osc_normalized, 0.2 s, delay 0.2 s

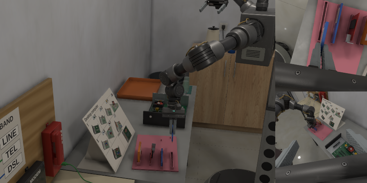R 331 26 668, 26 83 -50, 95 -30 -1, 110. L 334 586 131, -11 32 -94, 94 34 0, 5. Base. Camera -127 1975 893, 40 -85 -35, -90 -43 1

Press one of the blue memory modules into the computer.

[0.000, 0.000, 0.000, 0.000, 0.000, 0.000, -1.00, 0.110, -0.275, 0.024, 0.003, -0.008, -0.021, 1.00, 0.000, 0.000, 0.000]
